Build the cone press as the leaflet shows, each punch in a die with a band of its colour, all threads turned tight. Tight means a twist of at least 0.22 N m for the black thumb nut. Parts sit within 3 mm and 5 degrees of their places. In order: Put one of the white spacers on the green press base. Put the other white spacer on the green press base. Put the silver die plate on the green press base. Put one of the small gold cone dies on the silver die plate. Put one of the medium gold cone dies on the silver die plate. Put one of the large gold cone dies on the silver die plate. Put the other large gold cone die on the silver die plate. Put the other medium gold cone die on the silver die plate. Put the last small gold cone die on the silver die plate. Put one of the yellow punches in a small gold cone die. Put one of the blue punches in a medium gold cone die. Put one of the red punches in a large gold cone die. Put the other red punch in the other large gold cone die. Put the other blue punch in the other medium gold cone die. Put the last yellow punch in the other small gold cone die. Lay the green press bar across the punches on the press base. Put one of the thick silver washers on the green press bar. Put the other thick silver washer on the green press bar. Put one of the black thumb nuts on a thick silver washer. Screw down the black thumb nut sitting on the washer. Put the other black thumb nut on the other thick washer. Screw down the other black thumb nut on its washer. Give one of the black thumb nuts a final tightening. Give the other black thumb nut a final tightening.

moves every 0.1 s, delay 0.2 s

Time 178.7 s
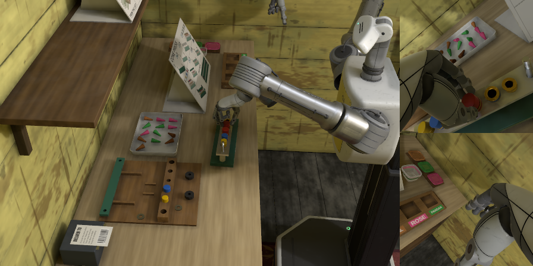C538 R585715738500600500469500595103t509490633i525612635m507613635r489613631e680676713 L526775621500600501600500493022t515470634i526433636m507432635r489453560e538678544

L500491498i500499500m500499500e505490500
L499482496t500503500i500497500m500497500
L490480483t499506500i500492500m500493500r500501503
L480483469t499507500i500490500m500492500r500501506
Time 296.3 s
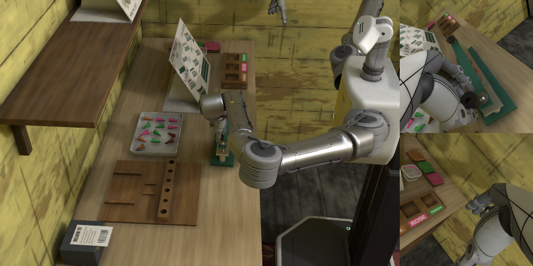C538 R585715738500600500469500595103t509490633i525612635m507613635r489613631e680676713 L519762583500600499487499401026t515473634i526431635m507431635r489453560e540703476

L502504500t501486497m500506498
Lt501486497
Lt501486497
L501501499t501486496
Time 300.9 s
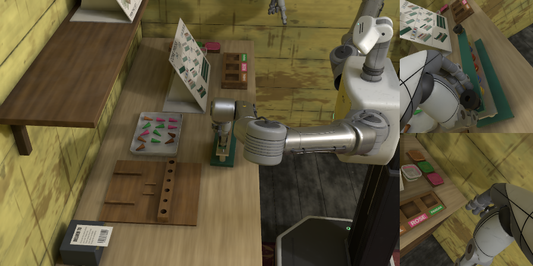C538 R585715738500600500469500595103t509490633i525612635m507613635r489613631e680676713 L521766584500600499511499401036t514476634i525424636m507423635r489457571e542688479

L500501499501454501500
L501500500500447501500
L501500501500442502500
L501500501500440502500e479501552
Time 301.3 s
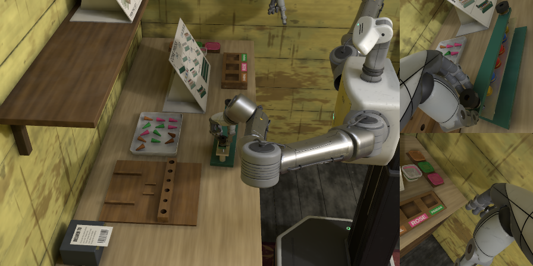C538 R585715738500600500469500595103t509490633i525612635m507613635r489613631e680677713 L521767584502600500575498434036t514476634i525424636m507423635r489457571e539704478

L501500501499440501500e480489561
L501500500499441501500e485482565
L501500499498447501500e493466560
L501500499498456501500e501455553
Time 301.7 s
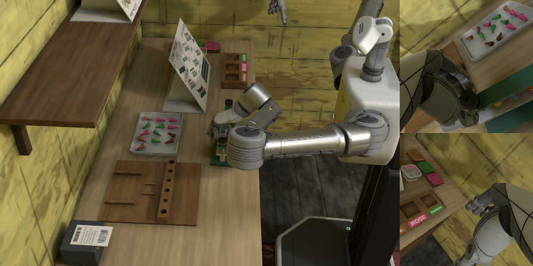C538 R585715738500600500469500595103t509490633i525612635m507613635r489613631e680677713 L521766585501600501600499504036t514476634i525424636m507423635r489457571e533704494

L501498498498471501500
L501499498e502486516
L501501498499497500500
hold
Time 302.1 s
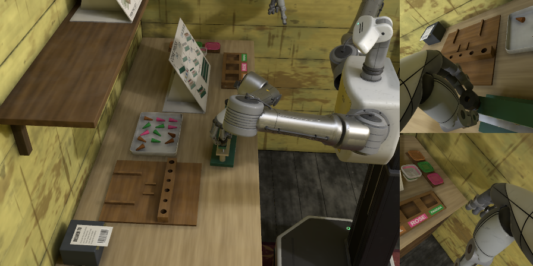C538 R585715739500600500469500595103t509490633i525612635m507613635r489613631e680676713 L521766585500600501584500555036t514476634i525424636m507423635r489457571e531692513

hold
L501500499
hold
hold
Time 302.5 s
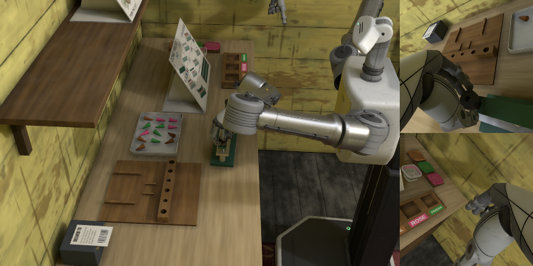C538 R585715738500600500469500595103t509490633i525612635m507613635r489613631e680676713 L521766584500600500583500556036t514476634i525424636m507423635r489457571e531691515

Le497513497
Le495524495
Le495524495
hold
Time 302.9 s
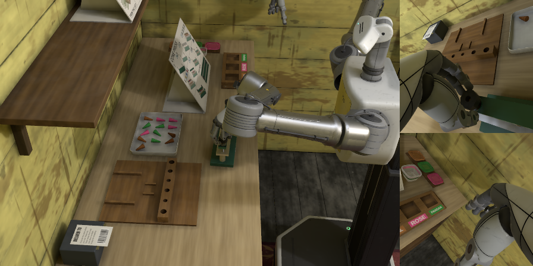C538 R585715738500600500469500595103t509490633i525612635m507613635r489613631e680676713 L521766584500600500583500556036t514476634i525424636m507423635r489457571e531693514

hold
hold
hold
hold
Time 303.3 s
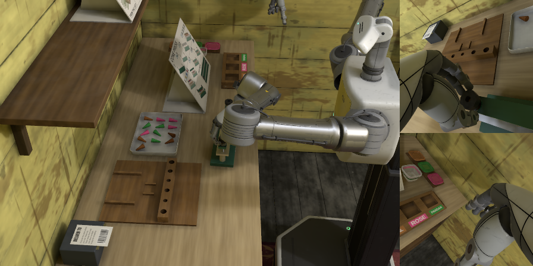C538 R585715738500600500469500595103t509490633i525612635m507613635r489613631e680676713 L521766584500600500583500555036t514476634i525424636m507423635r489457571e529699513

L500501499500501500500t500499500i500503500m500502500e501494501
L500501499500502500500t501495500i500506500m500505500e502490500
L500500499500503500500i500506500m500505500e502488498
L500500499500506500500i500506500m500505500e503487498
L501500499501518500500t500501500i500501499m500505500
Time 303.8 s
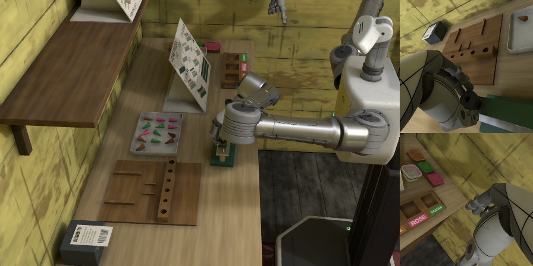C538 R585715738500600500469500595103t509490633i525612635m507613635r489613631e680676713 L521767584500600500584500554033t514474634i525426636m507425635r489457571e530697513

L501500499501531500500t500497499i500503499m500501499
L502501499501543500500t501491498i499506498m500503498r500499498
L502501499501551500500t501486497i499509498m500506497r500500497
L501501498501554500500t501486497m500507498
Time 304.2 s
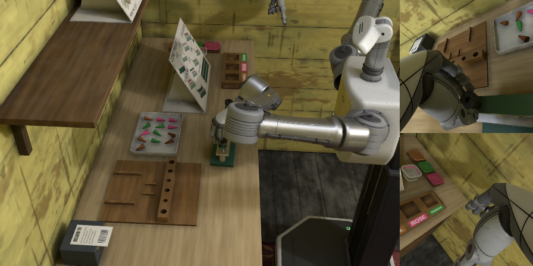C538 R585715738500600500469500595103t509490633i525612635m507613635r489613631e680676713 L521766584500600500597500524028t515472634i526428636m507428636r489457571e532695502

L501501498501555500500t501488497i499509498r500500497
L502501498501556500500t501488497r500500497
L501501498501555500500t500488497r500500497e518491466
L501501498501550499500t500488497r500499497
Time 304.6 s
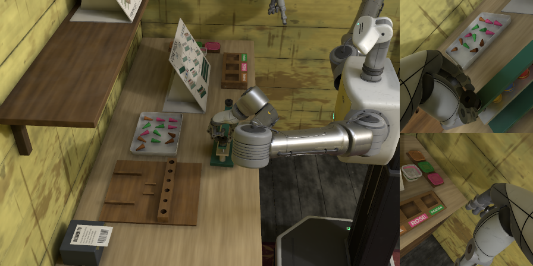C538 R585715738500600500469500595103t509490633i525612635m507613635r489613631e680676713 L521767584500600499590499456026t515471634i526429636m507428635r489457568e536698486

L501501498501544499500t500488497r500499497
L501501498501541499500t500488497m500507497r500499497
L500501498501537499500t500488497r500499497e501476512
L500501498501534499500t500488497e494506509
